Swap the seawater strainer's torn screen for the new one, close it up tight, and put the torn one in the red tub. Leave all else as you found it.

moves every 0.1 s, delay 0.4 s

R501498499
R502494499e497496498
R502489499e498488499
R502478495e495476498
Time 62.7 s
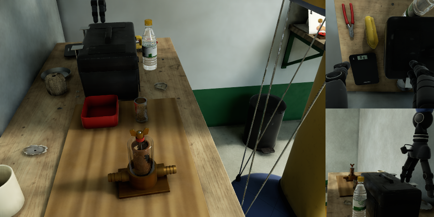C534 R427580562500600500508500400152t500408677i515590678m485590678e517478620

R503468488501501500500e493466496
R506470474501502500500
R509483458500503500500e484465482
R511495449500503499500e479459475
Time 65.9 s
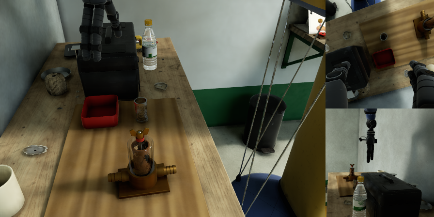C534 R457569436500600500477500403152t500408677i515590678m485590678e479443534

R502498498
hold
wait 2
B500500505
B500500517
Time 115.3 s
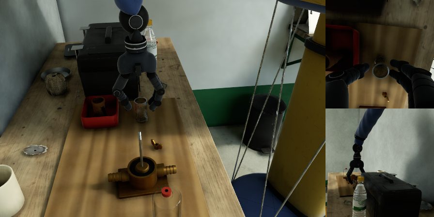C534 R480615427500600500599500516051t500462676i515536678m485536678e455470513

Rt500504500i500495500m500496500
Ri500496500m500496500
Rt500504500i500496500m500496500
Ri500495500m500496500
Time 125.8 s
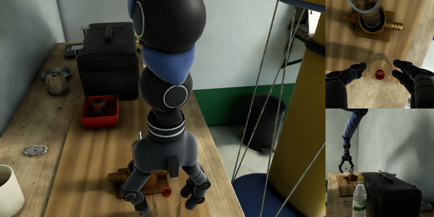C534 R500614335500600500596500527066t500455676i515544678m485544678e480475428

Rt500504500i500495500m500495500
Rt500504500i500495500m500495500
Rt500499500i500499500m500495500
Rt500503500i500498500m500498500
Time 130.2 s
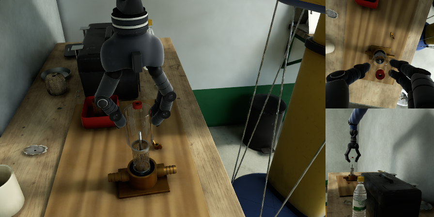C534 R485583363500600500596500527049t500463676i515535678m485535678e465451459

hold
hold
hold
R502499499
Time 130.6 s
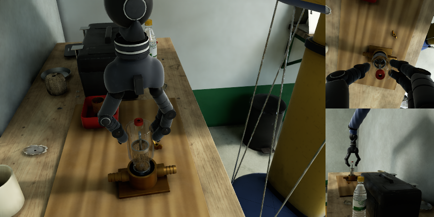C534 R485593362500600500596500527049t500463676i515535678m485535678e465457457

hold
R502501499
R501503500
R501505500
R502505500
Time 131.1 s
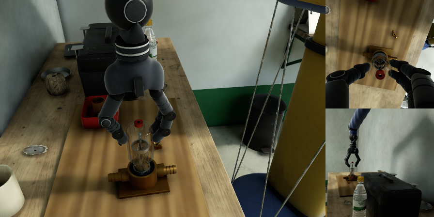C534 R485593363500600500596500527049t500463676i515535678m485535678e465458457

R502506500
R502508500
R501508499
R501507499
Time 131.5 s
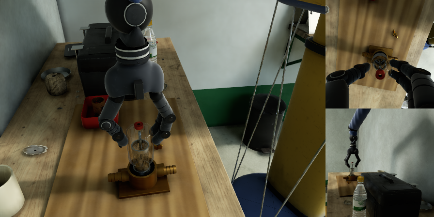C534 R485595362500600500596500527049t500463676i515535678m485535678e465459456

R501506500
R501505500
R501505500
R502505500
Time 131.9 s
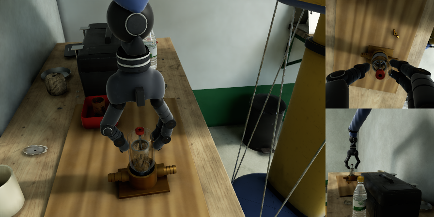C534 R486598362500600500596500527049t500463676i515535678m485535678e465462456

R502504500
R501503499
hold
hold
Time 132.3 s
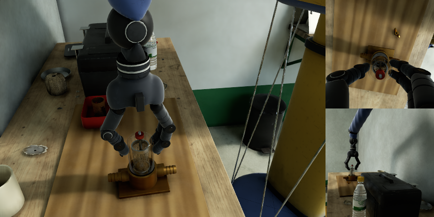C534 R485601362500600500596500527049t500463676i515535678m485535678e465464455

hold
R502500500t500511497i500491498m500491498
Rt500504499i500497499m500497499
Rt500499500i500501500m500501500
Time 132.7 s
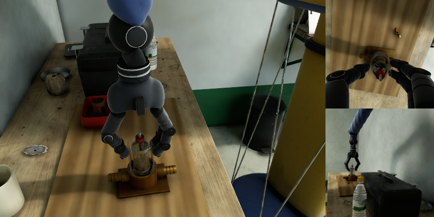C534 R485603362500600500596500527049t500463676i515535678m485535678e465465455

Rt500498500i500502500m500502500
Rt500497500i500503500m500503500
Rt500496500i500504500m500504500
Rt500489500i500511500m500511500
Rt500491500i500509500
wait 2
R501498500
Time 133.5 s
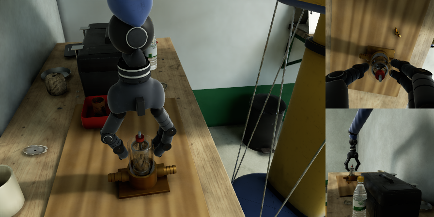C534 R486603362500600500596500527055t500460676i515538678m485537678e465465455

R501494500
R501488499
R501475499
R502463501e499476506
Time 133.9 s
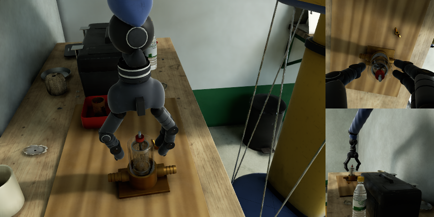C534 R486603362500600500596500527073t500451676i515547678m485547678e465465455

R506456509e498472511
R512457519e496474519
R518472533e493483528
R522491544e491493534
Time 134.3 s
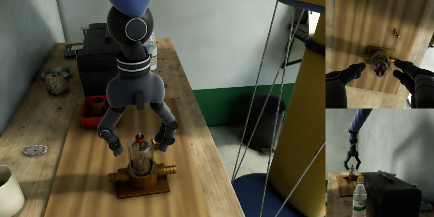C534 R485598362500600500596500527074t500451676i515547678m485547678e465462456

R524508547
R522522541
R515538526
R507549511e497534500
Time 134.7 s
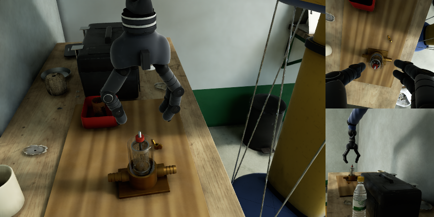C534 R489582371499600500596501527074t500451676i515547678m485548678e463451465

R504551502e499537495
R502546500e500533494
R502533501
R501519501
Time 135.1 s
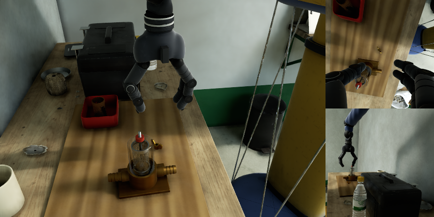C534 R497591387500600499596501527074t500451676i515547678m485548678e459456475

R502509501
hold
hold
hold
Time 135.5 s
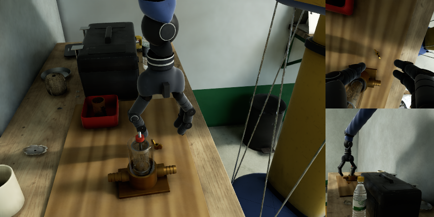C534 R497610388500600501596500527074t500451676i515547678m485548678e460469472

hold
R501503499501504499500t500508500i500492500m500492500
R501507499503508498500t500512500i500488500m500488500
R500513500504510498500t500512500i500488500m500488500
R500518500504510498500t500512500i500488500m500488500
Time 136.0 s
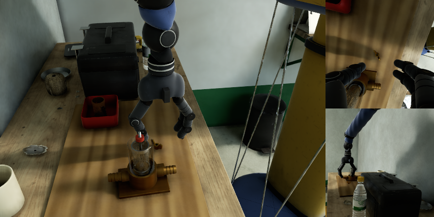C534 R497613388500600500596500527074t500451676i515547678m485548678e460471472

R501519500503506498500t500511500i500488500m500489500
R502517499501502499500t500503500i500498500m500498500
R502513499t500512497i500490498m500490498e502509496
R501510500t500504500i500497500m500496500
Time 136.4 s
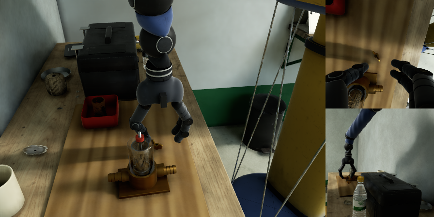C534 R497616388503600503598497518055t500461676i515538678m485538678e460474471

R501505500t500511497i500491498m500491498
Rt500498502i500500501m500500501
Rt500506499i500495499m500496499
Rt500496502i500502501m500502501
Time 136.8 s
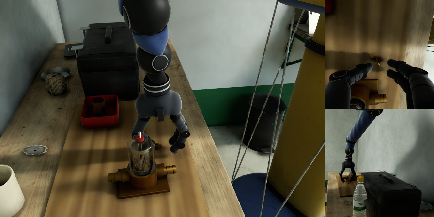C534 R497623388505600506599494512039t500469676i515530678m485530678e461480468

Rt500501501i500498501m500498501
Rt500502501i500497501m500498501
Rt500503501m500497501
Rt500504500i500495500m500496500
Rt500504500i500495500m500495500
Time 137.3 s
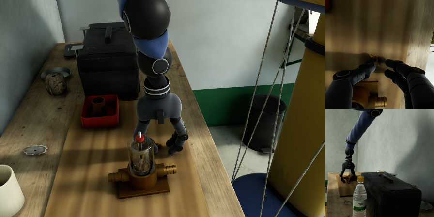C534 R497626388505600505599495513024t500477676i515523677m485524677e461481468

Rt500505500i500495500m500495500
Rt500504500i500495500m500495500
Rt500504500i500495500m500495500
Rt500504500i500495500m500495500
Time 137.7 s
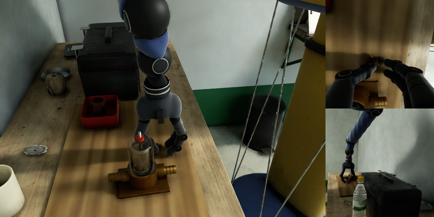C534 R497625388505600505599495513019t500479676i515520678m485521678e461481468

Rt500504500i500495500m500495500
Rt500504500i500495500m500495500
Rt500504500i500495500m500495500
Rt500504500m500495500
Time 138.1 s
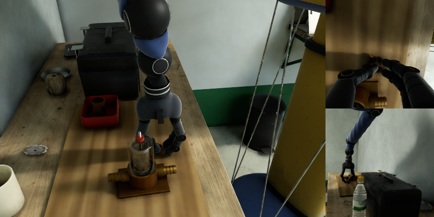C534 R497626388505600505599495513007t500485676i515513678m485515678e461481468

Rt500504498i500496498m500497498
Rt500509496i500493496m500494497
Rt500513493i500489494m500492495
Rt500511494m500493497
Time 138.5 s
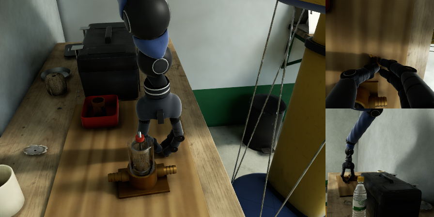C534 R497626388505600505599495513000t500489676i515509679m485509678e461481468

Rt500510495i500489495m500493497
Rt500509496m500494498
R501498500i500489496
R501494500
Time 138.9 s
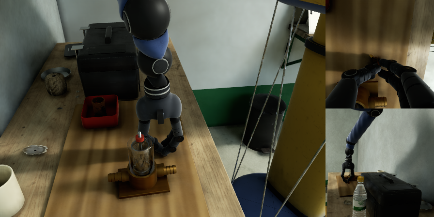C534 R497626388505600505599495513000t500492675i515507677m485505676e461481468

R501487499
R501475499
R501464499
R501454499e497470506
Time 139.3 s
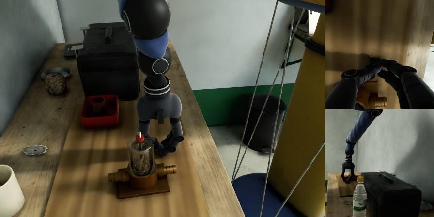C534 R497626388505600505599495513000t500492675i515507677m485504676e461481468

R502450498
R500448493501500500500
R498449487502500500500e503468493
R495453479504500500500e507468480
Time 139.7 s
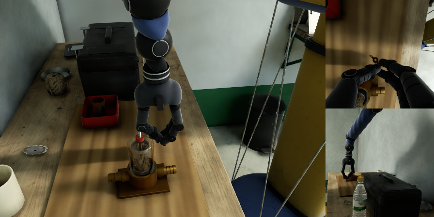C534 R497614388504600505599495513000t500492675i515507678m485504676e460475470

R493457470505500500500e510472471
R492466462504500501500e516469459
R491474457503500501500e520466455
R489484455e519480458
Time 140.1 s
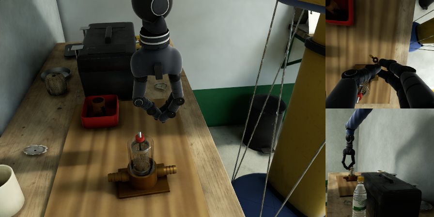C534 R496593385504600506599495513000t500492675i515507678m485504676e460461471

R489494458
R493507472
R497515486
R500515496
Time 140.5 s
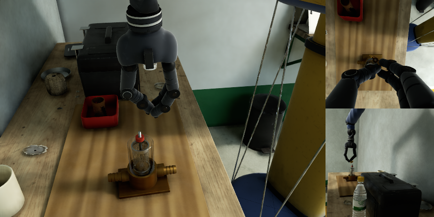C534 R492580369504599511599495512000t500492675i515507678m485504676e467447456

R502509500
R502504500
Ri500488495
hold
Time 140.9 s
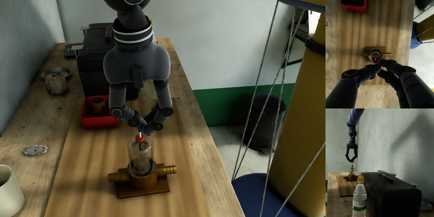C534 R489583358504599512599495512000t500492675i515507678m485504676e471448445

hold
R501500500501500500500
hold
R502501499502500500500
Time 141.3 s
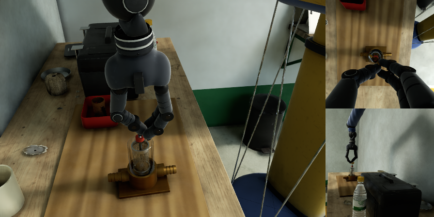C534 R489585358503599511599495512000t500492675i515507678m485504676e471450444

R502501499502500500500
R502502499502500499500
R502502499
R502503499
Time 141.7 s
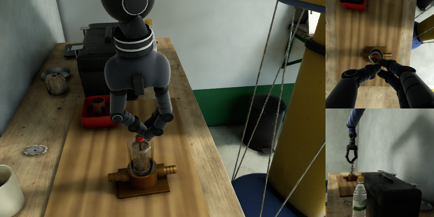C534 R489586358504599512599495512000t500492675i515507678m485504676e472451443

R501503499
R501503500
R502503500
R502502500
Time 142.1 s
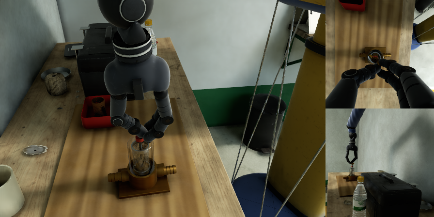C534 R489587358505599515599493512000t500492675i515507678m485504676e473452441

hold
hold
Rt500507497i500490495m500496498
Rt500503499i500497498m500499499
